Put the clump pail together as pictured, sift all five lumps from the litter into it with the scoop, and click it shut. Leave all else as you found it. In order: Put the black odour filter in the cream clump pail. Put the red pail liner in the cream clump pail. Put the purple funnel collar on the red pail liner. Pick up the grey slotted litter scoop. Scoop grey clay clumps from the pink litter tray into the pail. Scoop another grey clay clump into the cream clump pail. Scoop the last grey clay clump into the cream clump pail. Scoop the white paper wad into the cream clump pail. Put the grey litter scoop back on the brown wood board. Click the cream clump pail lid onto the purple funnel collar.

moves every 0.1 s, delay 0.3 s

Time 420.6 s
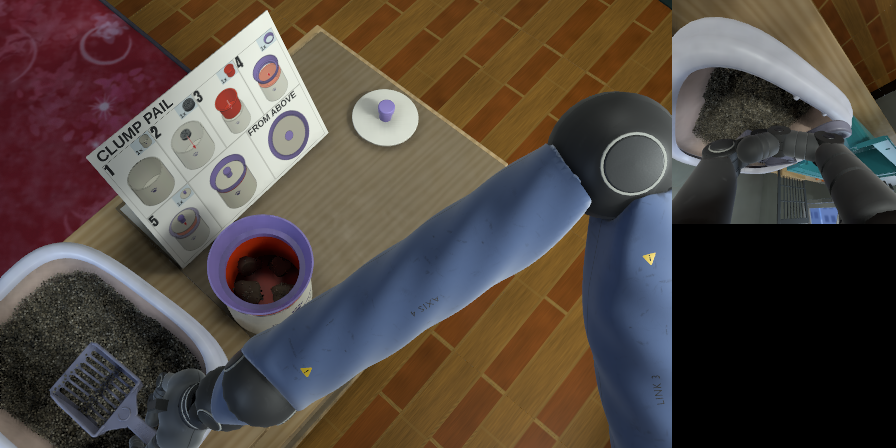C567 R429752275444583500494495400000t500498664i515474618m485532678e565630319

hold
hold
hold
hold
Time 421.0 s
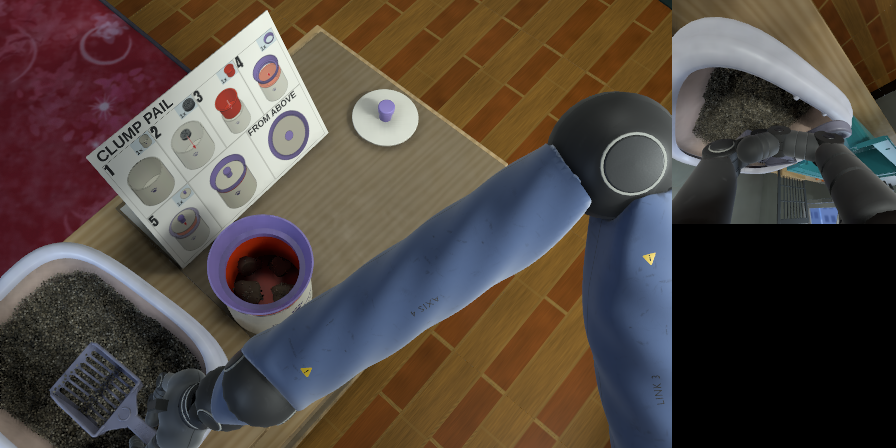C567 R429752275444583500494495400000t500498664i515474618m485532678e565630319

hold
hold
hold
hold
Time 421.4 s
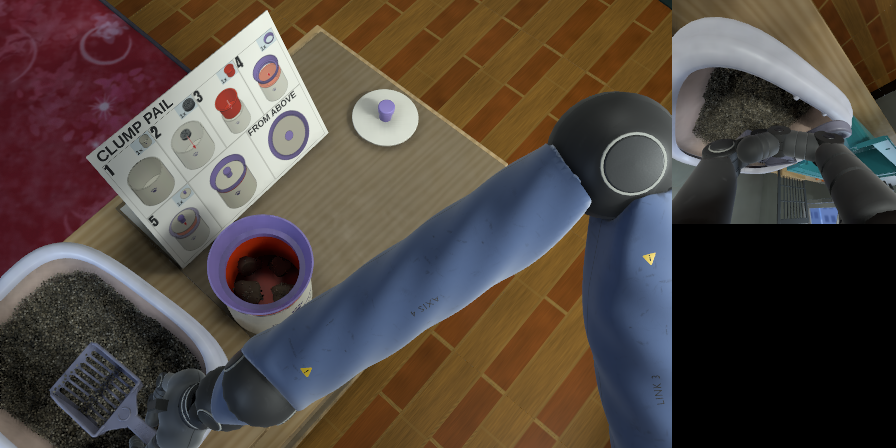C567 R429752275444583500494495400000t500498664i515474618m485532678e565630319

hold
hold
hold
hold
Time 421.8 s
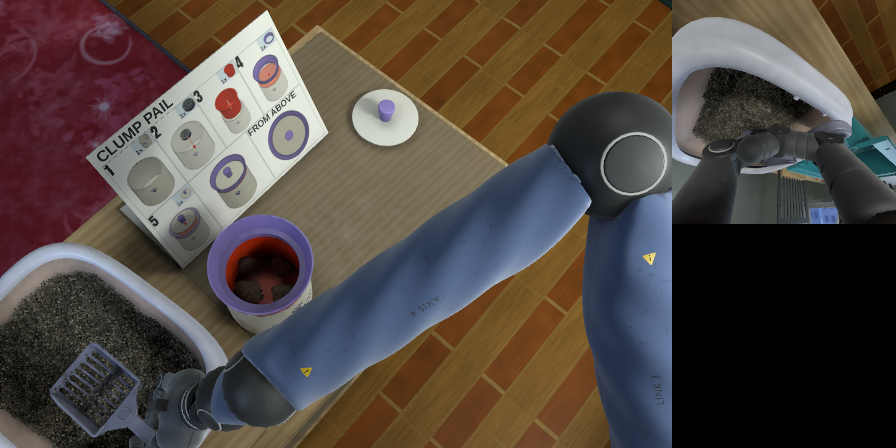C567 R429752275444583500494495400000t500498664i515474618m485532678e565630319

hold
hold
hold
hold
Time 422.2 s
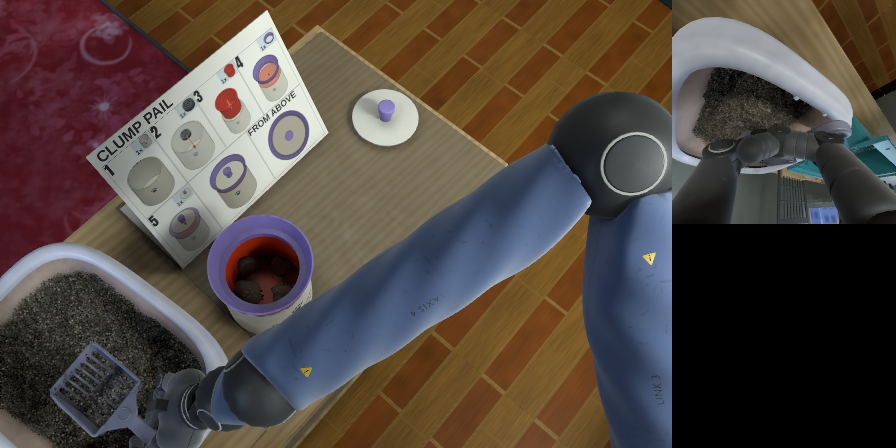C567 R429752275444583500494495400000t500498664i515474618m485532678e565630319

hold
hold
hold
hold
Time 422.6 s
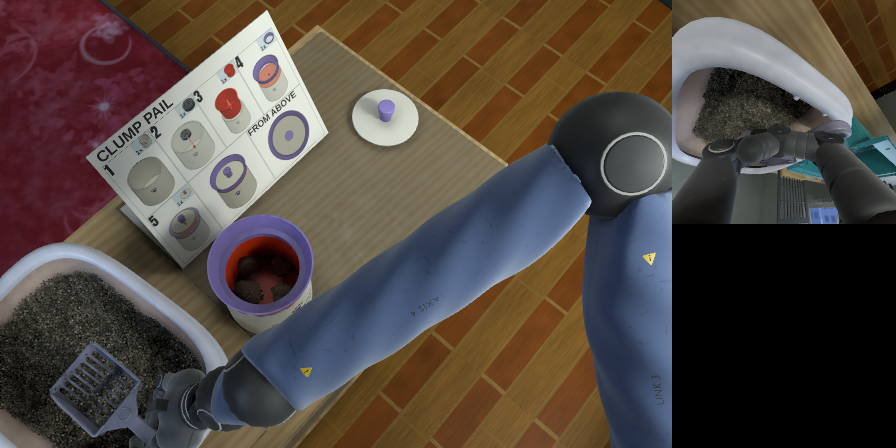C567 R429752275444583500494495400000t500498664i515474618m485532678e565630319

hold
hold
hold
hold
